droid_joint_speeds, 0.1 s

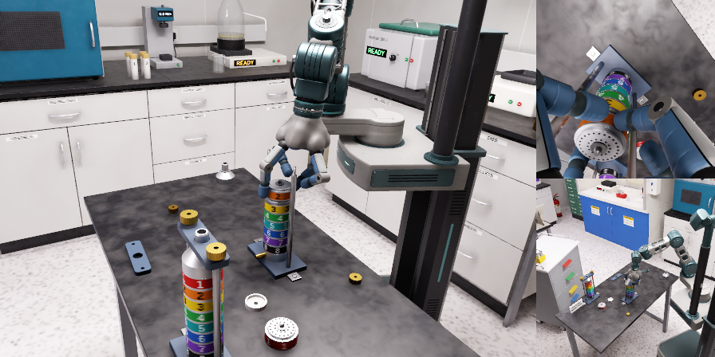R joints 3 -77 20 100 8 55 -47, 375 373 170, 10 5 -99, -40 92 1, 47, tips 0 -33 128, -4 0 148, 0 33 127, -75 0 158. Torso joints 579. Base. Camera 539 1201 573, -11 -90 -42, -99 11 4

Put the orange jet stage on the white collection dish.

[0.02, -0.02, 0.01, 0.05, -0.01, -0.06, 0.02, 0.71, 0.000, 0.000, 0.000, 0.000, 0.000, 0.000, 0.000, 0.000, 0.000, 0.000, 0.000, 0.000, 0.000, 0.000, 0.000, 0.00]
